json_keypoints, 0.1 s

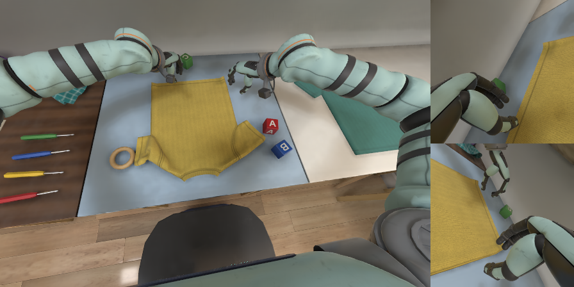R 577 -154 77, 15 9 -98, 78 61 17, 34, tips 13 16 105, 18 62 106, 3 63 105. L 670 46 54, 15 -7 -99, -86 49 -17, 24, tips 13 -21 104, 17 -58 105, 3 -58 105. Base. Head -9 49. Camera 221 -12 437, 40 -10 -91, -14 -99 4
{"right": {"points": [559.5, -165.0, 194.9, 556.3, -170.3, 72.1, 598.2, -137.5, 81.4], "thumb": [12.8, 15.9, 104.6], "index": [17.7, 62.3, 105.7], "middle": [3.4, 62.7, 105.0]}, "left": {"points": [651.9, 54.1, 172.7, 651.2, 56.8, 50.7, 689.3, 35.0, 58.1], "thumb": [12.8, -21.1, 104.4], "index": [17.4, -58.1, 105.4], "middle": [3.4, -58.3, 105.4]}, "base": [0.0, 0.0, 0.000], "head": [-0.150, 0.849]}

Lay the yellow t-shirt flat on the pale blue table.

{"right": {"points": [538.5, -173.6, 198.8, 531.8, -182.2, 76.3, 569.5, -143.9, 83.4], "thumb": [13.1, 15.7, 104.4], "middle": [3.3, 62.4, 104.7]}, "left": {"points": [650.0, 36.3, 173.4, 646.5, 41.0, 51.5, 682.1, 14.9, 57.6], "thumb": [12.9, -20.5, 104.7], "index": [17.4, -58.4, 105.4], "middle": [3.6, -57.5, 104.6]}, "base": [0.2, 0.0, 0.000]}
